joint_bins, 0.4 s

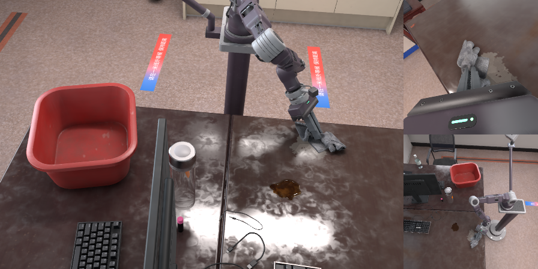R joints -9 79 45 133 16 -58 -64, 380 293 19, 31 55 -77, 87 -49 0, 5. Camera 1436 -18 1096, -68 -6 -73, -11 99 2

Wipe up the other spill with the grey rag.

135 123 124 125 125 141 126 0
